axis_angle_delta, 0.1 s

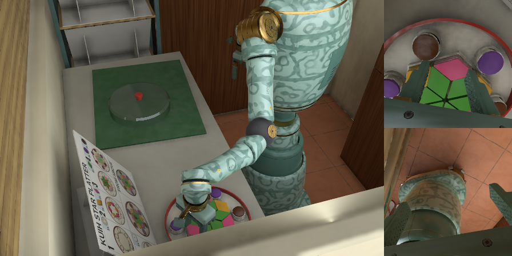R 293 -175 -7, 0 1 -100, 0 -100 -1, 110. L -36 720 61, 0 0 -100, 98 -19 0, 50. Base. Camera -380 1249 1034, 41 -61 -67, -83 -56 0

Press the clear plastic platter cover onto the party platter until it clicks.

right position: 0.0 0.0 0.0
left position: 4.3 -3.1 0.8; rotation: -0.07 -0.04 -1.00 6.0
base: 0.0 0.0 0.0
